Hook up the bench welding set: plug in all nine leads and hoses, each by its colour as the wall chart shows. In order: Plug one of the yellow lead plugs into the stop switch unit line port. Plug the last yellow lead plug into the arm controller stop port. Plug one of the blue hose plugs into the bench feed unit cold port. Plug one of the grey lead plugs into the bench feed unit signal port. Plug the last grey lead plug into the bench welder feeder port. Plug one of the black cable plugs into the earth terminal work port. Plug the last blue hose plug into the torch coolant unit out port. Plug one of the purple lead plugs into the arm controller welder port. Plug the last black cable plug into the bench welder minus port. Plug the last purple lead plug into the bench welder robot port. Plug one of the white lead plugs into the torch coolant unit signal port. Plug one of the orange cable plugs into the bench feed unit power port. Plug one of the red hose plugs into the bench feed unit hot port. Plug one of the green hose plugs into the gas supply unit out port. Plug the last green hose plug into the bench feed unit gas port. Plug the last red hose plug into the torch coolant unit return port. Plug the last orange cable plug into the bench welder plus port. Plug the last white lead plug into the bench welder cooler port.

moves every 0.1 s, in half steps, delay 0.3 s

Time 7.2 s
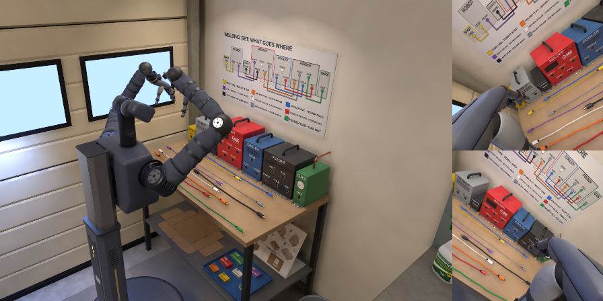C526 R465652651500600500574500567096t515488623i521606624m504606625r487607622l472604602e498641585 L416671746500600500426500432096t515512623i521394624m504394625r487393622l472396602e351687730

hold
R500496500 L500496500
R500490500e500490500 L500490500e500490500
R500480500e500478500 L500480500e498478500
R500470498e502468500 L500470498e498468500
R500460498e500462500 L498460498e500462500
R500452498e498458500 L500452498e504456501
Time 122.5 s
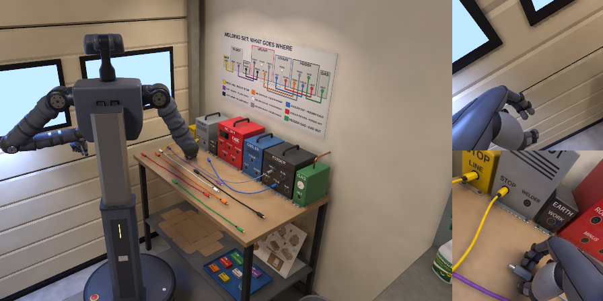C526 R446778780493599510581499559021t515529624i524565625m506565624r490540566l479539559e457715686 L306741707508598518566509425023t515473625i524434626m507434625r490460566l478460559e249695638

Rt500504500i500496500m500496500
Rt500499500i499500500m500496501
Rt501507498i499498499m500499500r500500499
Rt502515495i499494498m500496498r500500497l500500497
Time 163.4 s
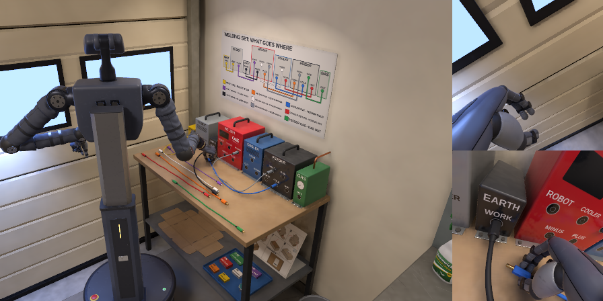C526 R479778774498598518595496531010t515534624i524559625m507559625r490540565l479540559e450719677 L306741707508598518566509425023t515473625i524434626m507434625r490460566l478460559e249694638

Rl500500498
Rr500500497l500500498
hold
R500502498r500501497l500501498
R500484498
R501460496498504502500
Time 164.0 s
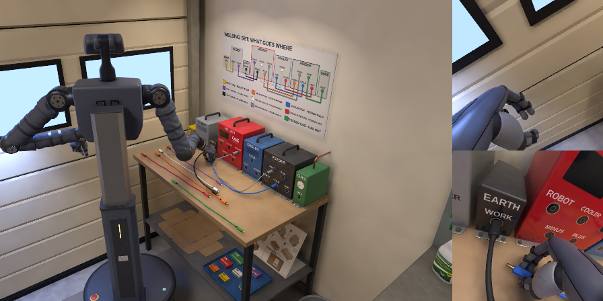C526 R478778774498598518595496531009t515535624i523559625m507559624r490540559l479540554e450719677 L306741707508598518566509425023t515473625i524434626m507434625r490460566l478460559e249694638

R504436491499512504500r500501498l500501498
R506424481498520508500
R508428473497528512500
R511438470497534514500r500502499e496502507
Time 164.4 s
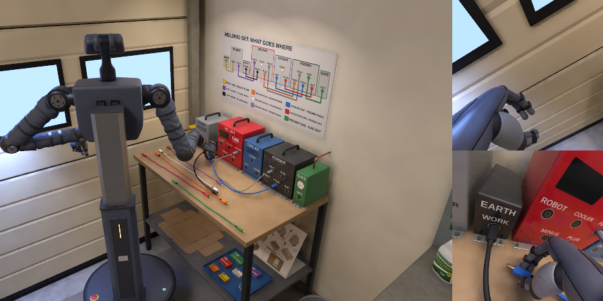C526 R479770773497598518596498526010t515535624i523559625m507559625r490541557l478541552e451718676 L306741707508598518566509425023t515473625i524434626m507434625r490460566l478460559e249694638

R513446468496536516500
R513450468499536514500
R514454466499536514500
R515456462501536515500
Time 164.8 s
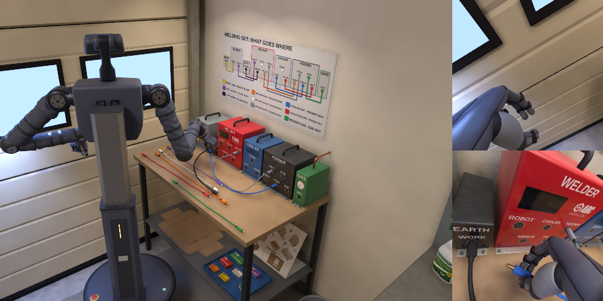C526 R481756766492598518600508503010t515535624i523559625m507559625r490543556l478542551e449719677 L306741707508598518566509425023t515473625i524434626m507434625r490460566l478460559e249695638

R518460459501536515500
R522464456501536515500
R530470449503536513500
R538474443505536513500e501500488
